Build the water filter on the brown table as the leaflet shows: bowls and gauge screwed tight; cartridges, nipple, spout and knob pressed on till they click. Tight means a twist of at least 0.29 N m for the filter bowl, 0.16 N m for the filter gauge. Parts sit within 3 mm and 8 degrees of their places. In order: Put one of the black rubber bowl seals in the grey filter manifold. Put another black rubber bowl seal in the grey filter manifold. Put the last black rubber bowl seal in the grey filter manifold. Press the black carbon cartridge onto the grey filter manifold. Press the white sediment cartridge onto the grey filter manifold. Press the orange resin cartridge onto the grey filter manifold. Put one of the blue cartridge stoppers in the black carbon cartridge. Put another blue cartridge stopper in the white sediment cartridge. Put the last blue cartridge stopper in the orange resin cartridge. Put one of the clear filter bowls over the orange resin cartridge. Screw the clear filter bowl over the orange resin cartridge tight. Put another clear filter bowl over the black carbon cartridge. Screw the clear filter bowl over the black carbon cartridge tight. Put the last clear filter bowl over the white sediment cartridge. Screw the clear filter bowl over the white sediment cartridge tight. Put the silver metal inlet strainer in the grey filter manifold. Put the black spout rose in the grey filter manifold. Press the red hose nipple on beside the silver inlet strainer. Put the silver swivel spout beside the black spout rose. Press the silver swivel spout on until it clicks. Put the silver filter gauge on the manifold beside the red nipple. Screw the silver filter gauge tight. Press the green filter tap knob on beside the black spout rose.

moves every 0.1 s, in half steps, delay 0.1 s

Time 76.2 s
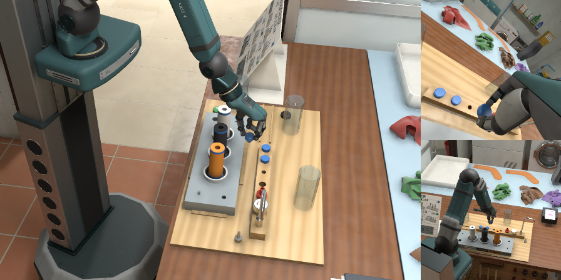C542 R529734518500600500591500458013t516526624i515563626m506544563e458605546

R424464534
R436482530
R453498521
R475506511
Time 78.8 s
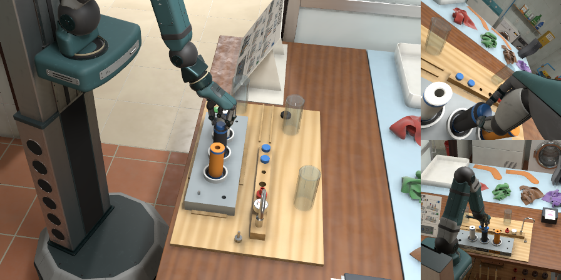C542 R512735526499600500591501459015t516525624i515564626m506545563e453601548

R519456499500498500500t500486500i500516499m500500504
R549468496500496500500t500488500
R580494494500492500500t500493500m500499507
R599520493500492500500i500503500m500500506
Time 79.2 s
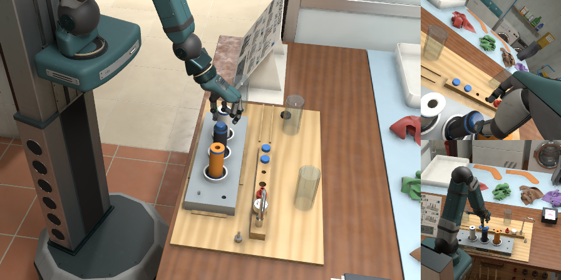C542 R517729525500600500592500460032t516514625i515578625m506544566e450599550

R599536493500494500500m500500506
R588550496500494500500
R578562497
R562578497499496497500m500500501
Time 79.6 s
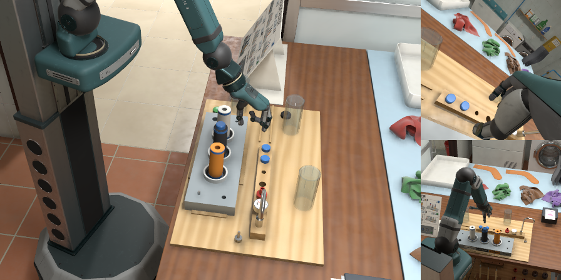C542 R537735524498600500594501465034t515513624i515581625m506543573e464609547

R545586499
R523578500
R507560500
R500534500
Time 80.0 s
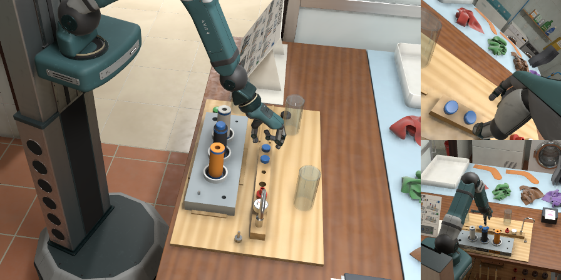C542 R547752523499600500594501467034t515513624i515581625m506543574e476623544

hold
R500502500
hold
R500504500t500505500i500495500
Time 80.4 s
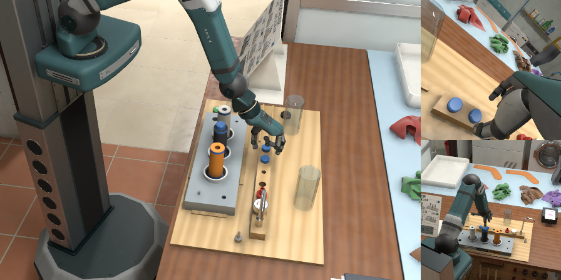C542 R547756523500600500594500467034t515513624i515581625m506543574e479626543

R498518499
R498536499i500495500
R500544500t499504500i500495500
R500540500t499504500i500495500
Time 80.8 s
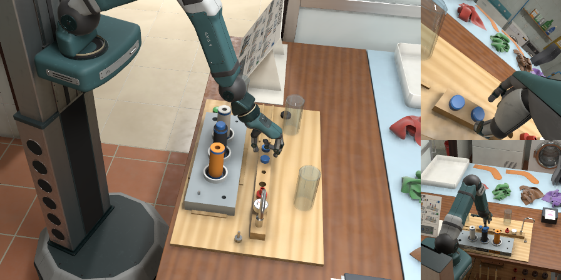C542 R547760523500600500594500467028t516517625i515576625m506543574e480629543

R497524501t500504500i500495500
Rt500504500i500495500
R500500500t500505500i500495500
Rt500505500i500495500
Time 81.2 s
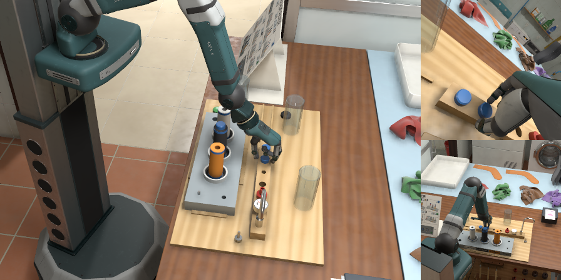C542 R546765523500600500594500467021t515521625i515570625m506543574e483633542

Rt500505500i500495500
Rt500505500i500499500
Rt500505500
Rt500503499i500495499
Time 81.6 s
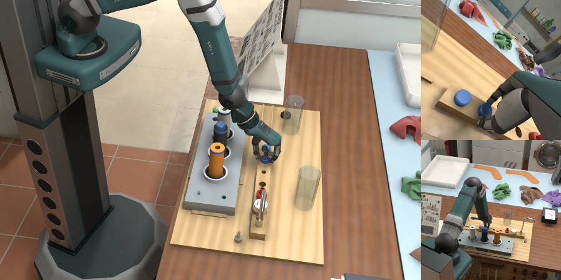C542 R547765523500600500594500467014t515527625i515567626m506543574e483633542

Rt500507498i501489497m500500498
Rt501512497i502484496m500500497
Rt501513497m500500497
Rm500500497
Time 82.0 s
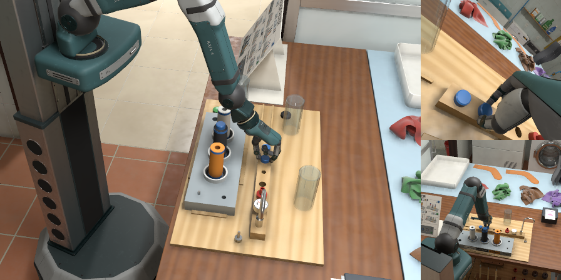C542 R547765523500600500594500467012t515528624i515565625m507543572e483633542

R500498500t501513496i502486496m500500497
R500484500m500500497
R498466499m500500497
R494446503
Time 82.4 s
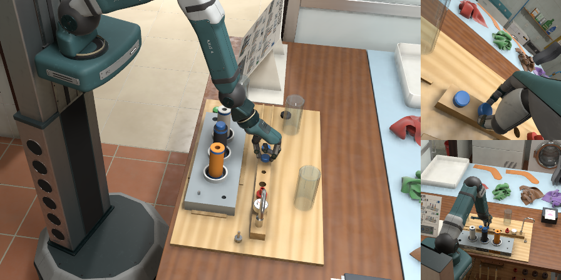C542 R547763523500600500594500467012t515528624i515565625m507543568e482632542

R488432509m500500497
R474422520500498500500
R460422532500496500500m500500497
R446428540500494500500
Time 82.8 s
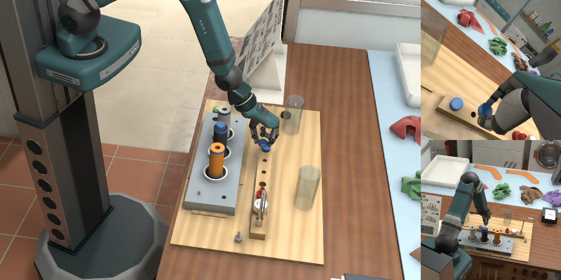C542 R543749526500600500595500468012t515528624i515565625m507543565e475621545

R439436548501494503500
R435444552501494503500m500501499
R432448553502494501500
R431452555502492501500
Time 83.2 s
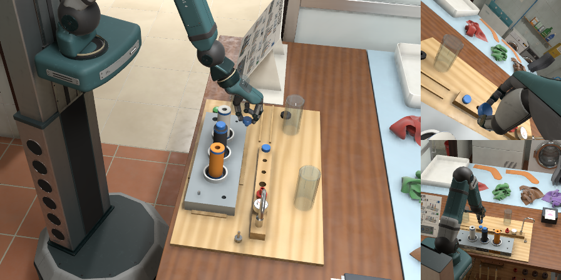C542 R530736536500600500596500472012t515528624i515565625m507544563e463607551

R434460554501492503500
R443478545501492503500
R459496534500494500500
R479502520
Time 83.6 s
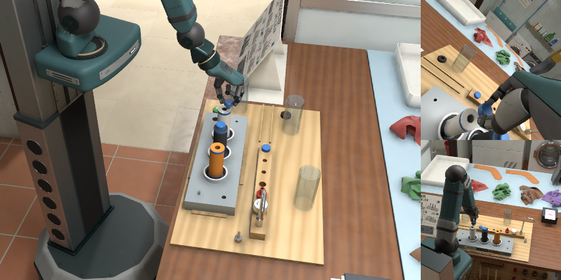C542 R517729545500600500597500477012t515528624i515565625m507544563e450598557

hold
hold
R500500500
R500502500
R500504500501500503500
